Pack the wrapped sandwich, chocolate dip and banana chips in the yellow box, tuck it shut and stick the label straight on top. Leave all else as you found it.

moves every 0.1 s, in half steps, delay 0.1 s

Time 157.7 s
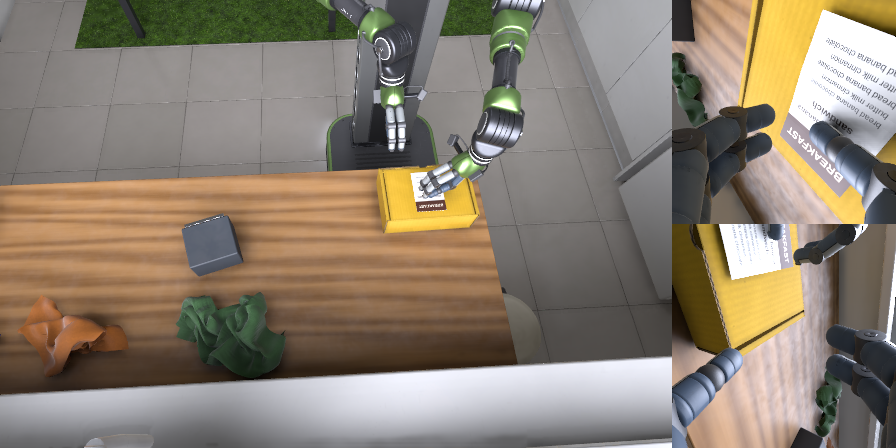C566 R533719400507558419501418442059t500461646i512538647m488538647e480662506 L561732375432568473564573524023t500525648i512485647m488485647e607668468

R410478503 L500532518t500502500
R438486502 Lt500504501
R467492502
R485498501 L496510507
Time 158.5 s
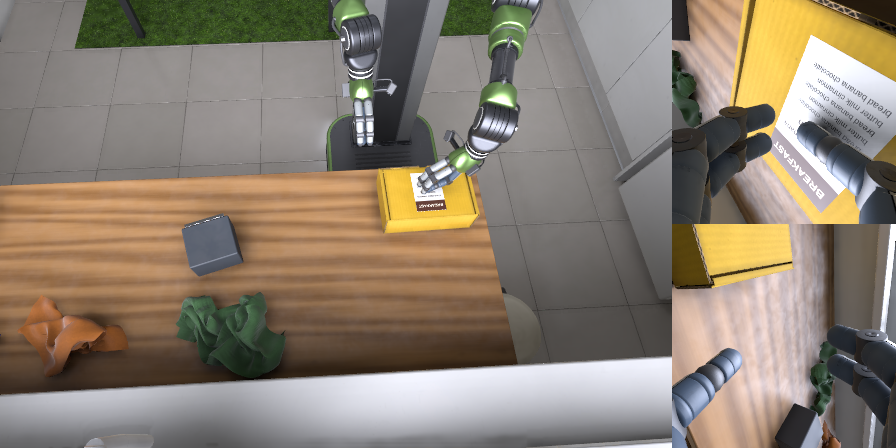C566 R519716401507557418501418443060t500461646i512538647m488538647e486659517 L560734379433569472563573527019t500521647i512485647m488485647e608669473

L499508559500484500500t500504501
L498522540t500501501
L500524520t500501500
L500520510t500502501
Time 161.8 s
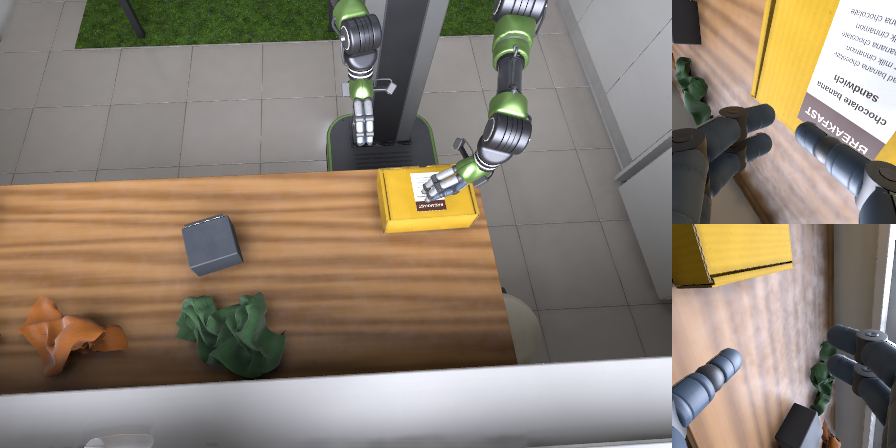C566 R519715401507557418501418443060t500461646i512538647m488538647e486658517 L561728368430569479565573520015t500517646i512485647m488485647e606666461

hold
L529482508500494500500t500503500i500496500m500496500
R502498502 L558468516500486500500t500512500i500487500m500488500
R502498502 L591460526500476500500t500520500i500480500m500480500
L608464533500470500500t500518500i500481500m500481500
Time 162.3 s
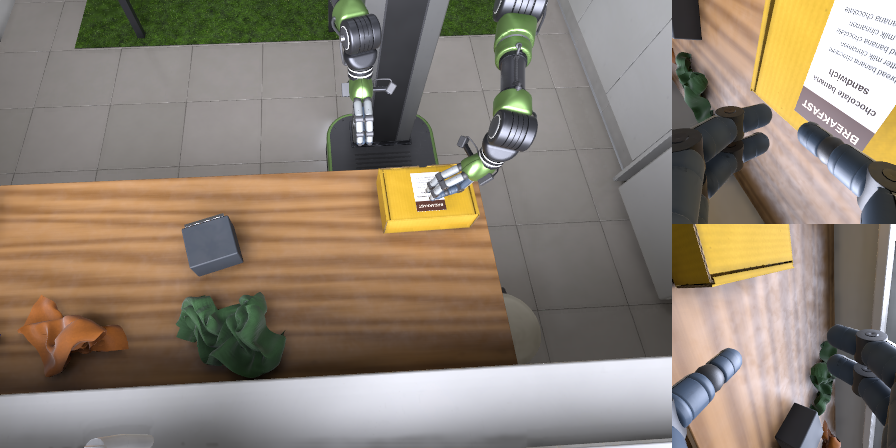C566 R519715401507557418501418443060t500461646i512538647m488538647e485658517 L567724370432569475564573524029t500524646i512478647m488478647e609668466

L619468536500466500500
L621472536500462500500
L615474535500464500500
L606476533500466500500
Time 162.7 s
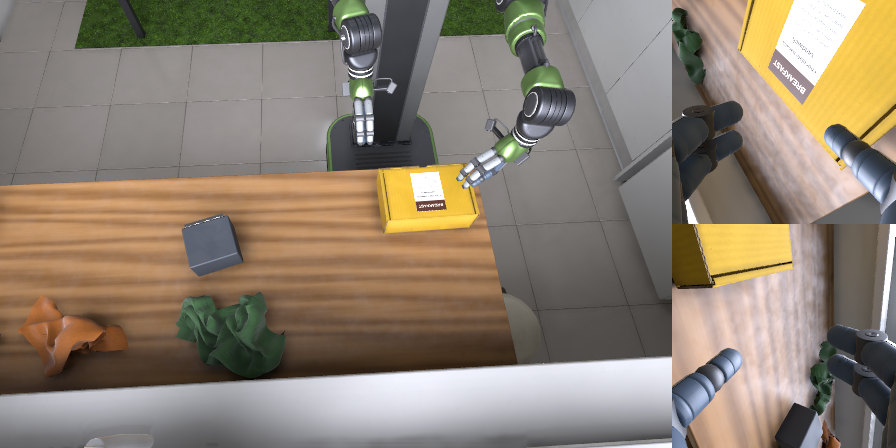C566 R519715401507557418501418443060t500461646i512538647m488538647e486658517 L589719375438568461558573537059t500538646i512463647m488462647e611669478

L583480525500474500500
L558488518500482500500
L529494510500490498500
L511498504
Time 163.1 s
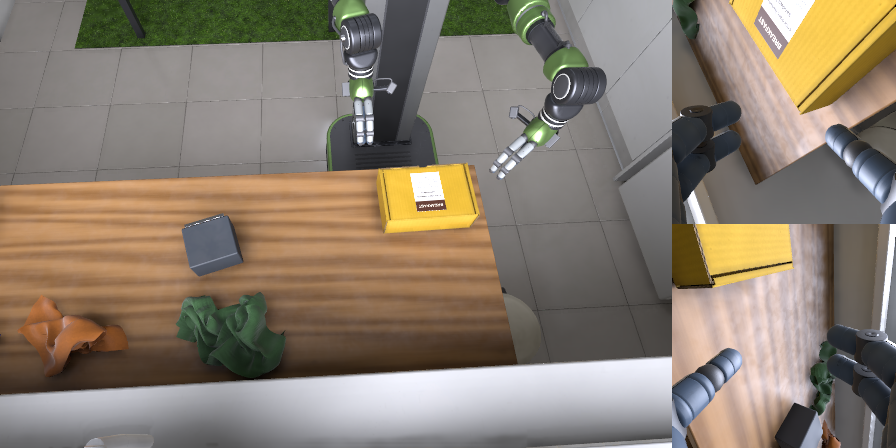C566 R519715401507557418501418443060t500461646i512538647m488538647e486659517 L603715379445568452551573545059t500538646i512462647m488462647e611669483

hold
hold
hold
L500498502
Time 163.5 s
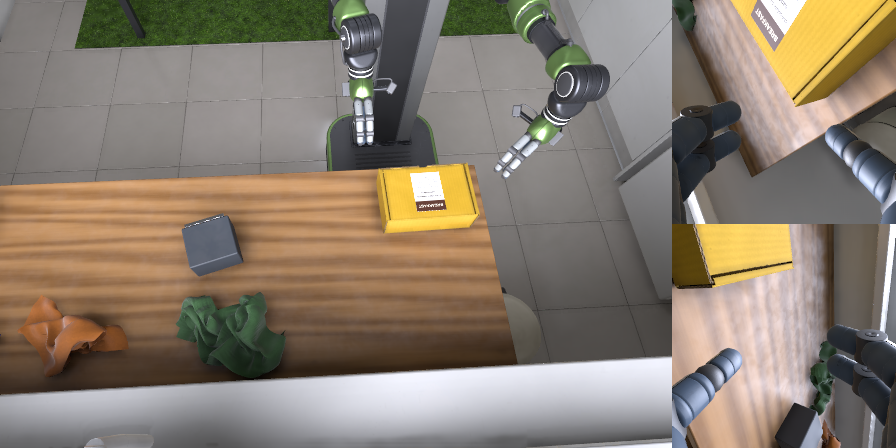C566 R519715401507557418501418443060t500461646i512538647m488538647e486659517 L604715379446569452551572546059t500538646i512462647m488462647e611669483

hold
hold
hold
hold
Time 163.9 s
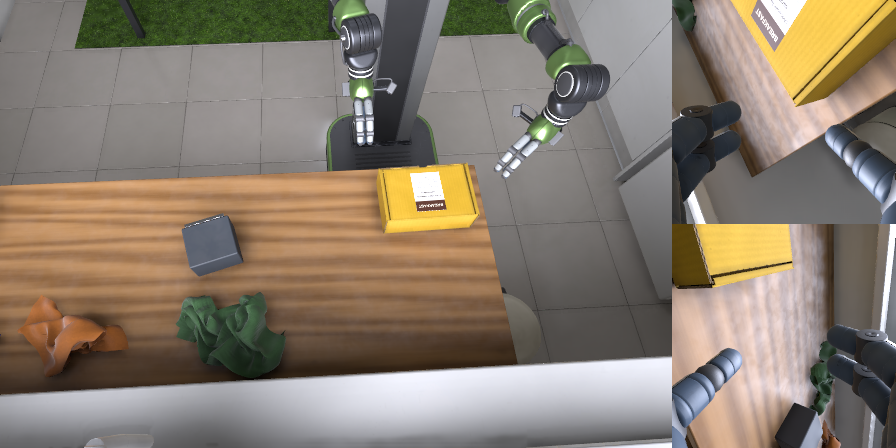C566 R519715401507557418501418443060t500461646i512538647m488538647e486659517 L604715379446569452551572546059t500538646i512462647m488462647e611669483

hold
hold
hold
hold
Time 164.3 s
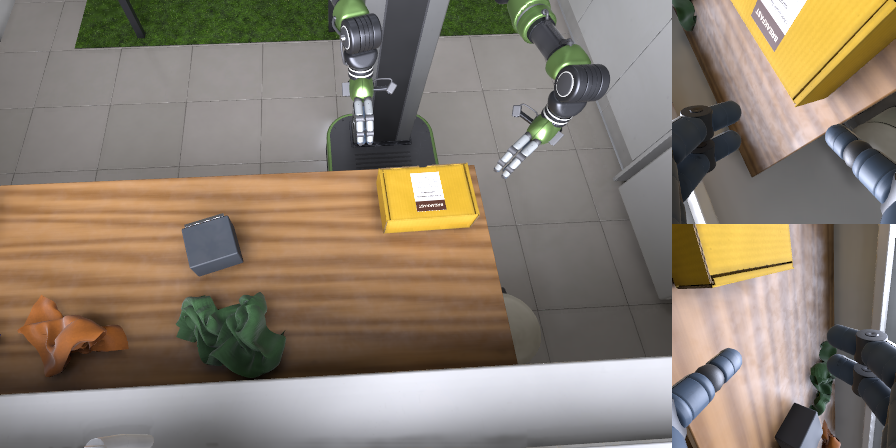C566 R519715401507557418501418443060t500461646i512538647m488538647e486659517 L604715379446569452551572546059t500538646i512462647m488462647e611669483

done
